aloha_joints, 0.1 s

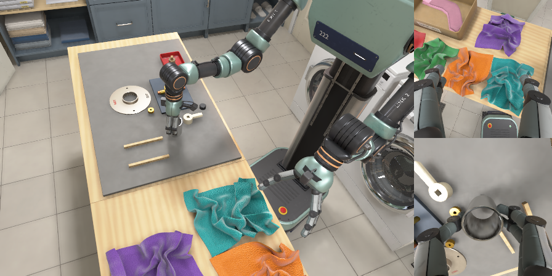R joints 32 4 70 4 -102 -46, 584 -274 80, 0 0 -100, 72 70 0, 50, tips 0 -36 145, 12 31 146, -12 32 146. L joints 24 0 113 0 -102 90, 603 239 269, 58 0 -82, 0 -100 0, 126, tips 0 75 145, 12 -74 147, -12 -74 147. Torso joints 782. Base. Camera 994 346 933, -43 -46 -78, -78 62 7
[0.418, 0.007, 1.977, 0.006, -1.774, 1.573, 1.00, 0.000, 0.075, 0.145, 0.012, -0.074, 0.147, -0.012, -0.074, 0.147, 0.567, 0.078, 1.220, 0.065, -1.785, -0.799, 0.40, 0.000, -0.036, 0.145, 0.012, 0.031, 0.146, -0.012, 0.032, 0.146, 0.782, 0.000, 0.000, 0.000]

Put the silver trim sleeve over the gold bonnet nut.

[0.418, 0.007, 1.977, 0.006, -1.774, 1.573, 1.00, 0.000, 0.075, 0.145, 0.012, -0.074, 0.147, -0.012, -0.074, 0.147, 0.567, 0.079, 1.227, 0.065, -1.792, -0.799, 0.28, 0.000, -0.015, 0.140, 0.012, 0.016, 0.142, -0.012, 0.015, 0.143, 0.782, 0.000, 0.000, 0.000]
